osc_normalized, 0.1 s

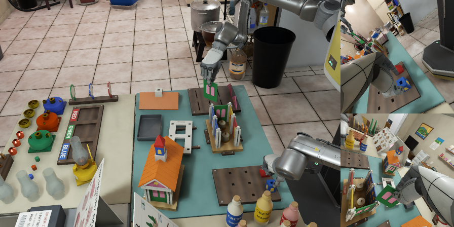R 631 -103 240, 8 11 -99, 69 71 13, 0, tips 18 45 133, 18 58 135, 7 48 67, -11 47 60. L 460 322 78, 0 0 -100, 0 100 0, 22, tips 14 -24 134, 16 -77 135, 7 -47 80, -11 -44 71. Base. Camera 843 1014 1008, -2 -77 -64, -100 6 -5

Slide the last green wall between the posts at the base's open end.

[-0.030, 0.112, 0.006, -0.002, 0.005, 0.112, 1.00, 0.000, 0.000, 0.000, 0.000, 0.000, 0.000, 0.000, 0.000, 0.000, 0.000, 0.000, 0.000, 0.000, 0.000, 0.000, 0.000, 0.000, 0.000, 0.57, 0.000, 0.000, 0.000, 0.000, 0.000, 0.000, 0.000, 0.000, 0.000, 0.000, 0.000, 0.000, 0.000, 0.000, 0.000]
